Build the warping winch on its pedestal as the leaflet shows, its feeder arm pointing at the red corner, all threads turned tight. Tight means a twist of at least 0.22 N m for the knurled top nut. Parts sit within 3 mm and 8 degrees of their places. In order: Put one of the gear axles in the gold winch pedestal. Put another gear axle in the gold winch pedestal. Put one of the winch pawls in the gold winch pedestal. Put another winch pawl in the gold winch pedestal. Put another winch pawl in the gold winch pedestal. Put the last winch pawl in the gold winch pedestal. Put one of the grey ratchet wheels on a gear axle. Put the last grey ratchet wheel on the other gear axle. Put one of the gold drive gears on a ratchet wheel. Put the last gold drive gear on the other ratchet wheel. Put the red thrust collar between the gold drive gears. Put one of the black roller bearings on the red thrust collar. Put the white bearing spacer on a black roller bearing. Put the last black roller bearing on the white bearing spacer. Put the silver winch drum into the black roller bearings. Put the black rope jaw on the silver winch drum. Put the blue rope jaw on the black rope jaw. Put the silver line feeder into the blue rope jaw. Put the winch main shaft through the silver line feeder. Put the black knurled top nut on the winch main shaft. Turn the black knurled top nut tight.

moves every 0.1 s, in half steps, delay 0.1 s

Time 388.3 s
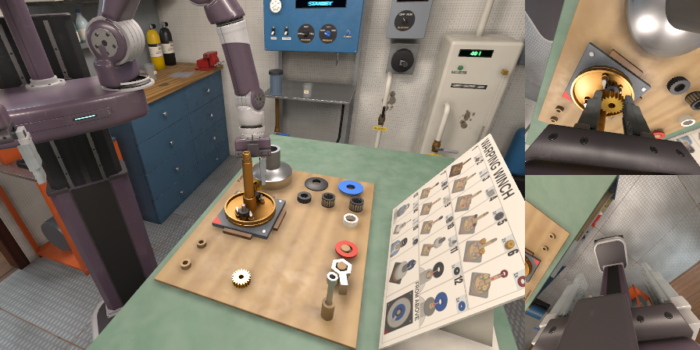C532 R390569350500600500414500449094e356455375 L489619422501597475600500506036e466496439

L497508500500500500500
L497508500
L497508500
L499508501
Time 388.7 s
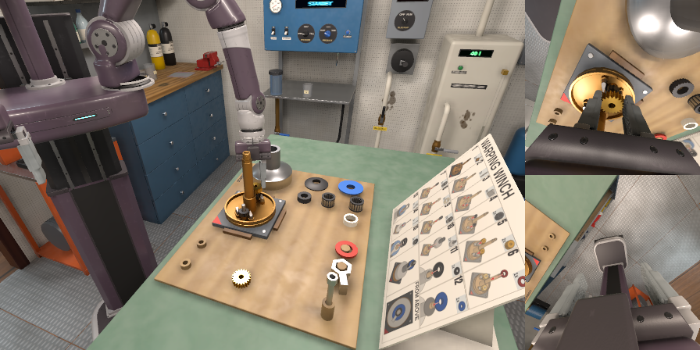C532 R389569350500600500414500449094e356455375 L489622421501597475600500506036e467499438

L499508501
L496508502
L497508500
hold
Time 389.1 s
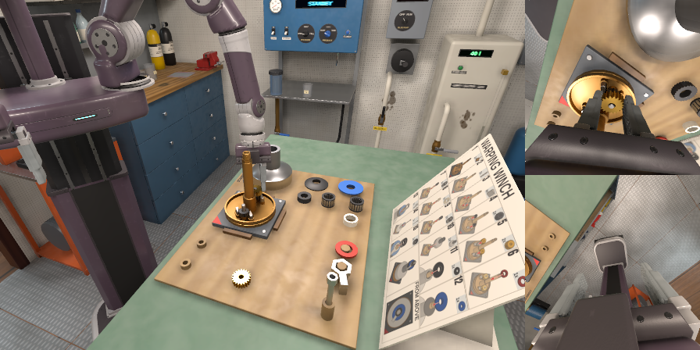C532 R390569350500600500414500449094e356455375 L489624421501597475600501506036e467501438

hold
hold
hold
L496498502500500500510
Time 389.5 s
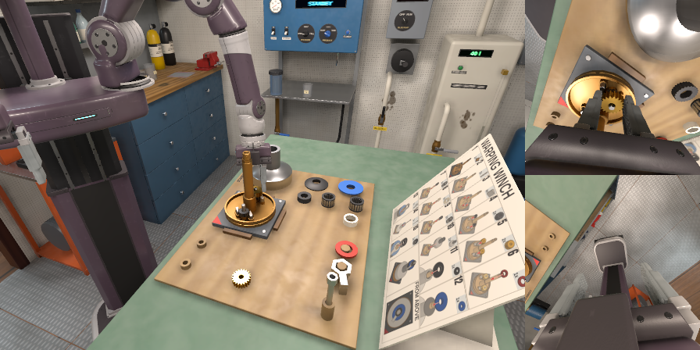C532 R390569350500600500414500449094e356455375 L489624421501597475600500506036e467502438

L496498502500500500508
hold
hold
L499484501
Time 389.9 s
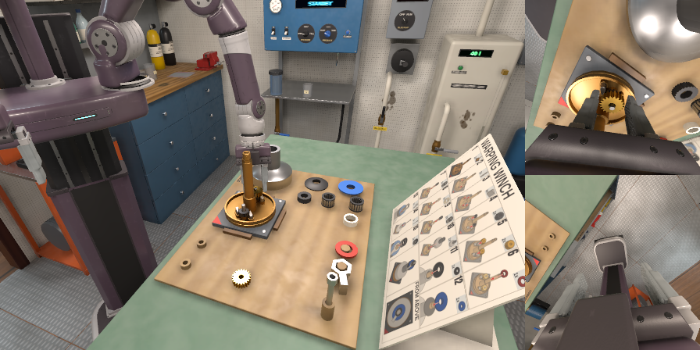C532 R389569350500600500414500449094e356455375 L489624421501597475600500506044e467502438

L501460501500498500500
L514438502506488503507
L537428504512472508500
L555432497517458511500
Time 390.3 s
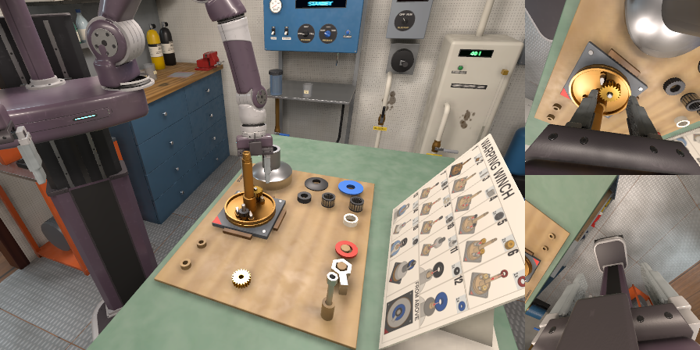C532 R389569350500600500414500449094e356455375 L491615422501597478599501512051e467495438

L556448478520450511500
L551462460522446509500
L534478434521442506500
L515496410520440502500
